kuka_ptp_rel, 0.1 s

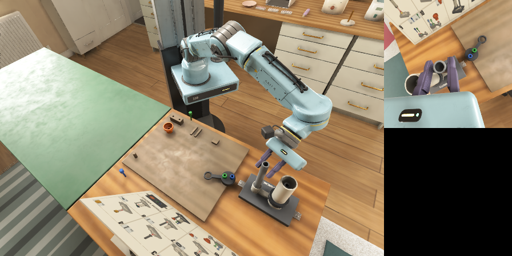R joints 0 56 24 57 -103 98 -102, 760 -33 177, 22 -76 -61, -96 -27 0, 29. Torso joints 477. Camera 978 -269 701, -62 14 -77, 31 95 -8

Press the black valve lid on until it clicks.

; hold
